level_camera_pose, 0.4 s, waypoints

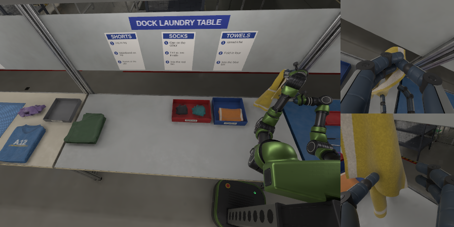R 865 969 807, -54 26 80, 81 -9 58, 60, tips 0 -39 146, 12 38 147, -12 38 147. L 789 766 833, 12 54 83, 94 -34 9, 0, tips 0 5 145, 12 1 144, -12 -8 146. Base. Camera 1248, -4 83 55, 100 5 0
R716742452446526580581491558060t500500500i500500500m500500500 L697692458512554583594466509000t500500500i500500500m500500500 B500500500

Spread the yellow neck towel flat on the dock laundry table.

Rm500501500 L697691458t500475485i500513493m500521490
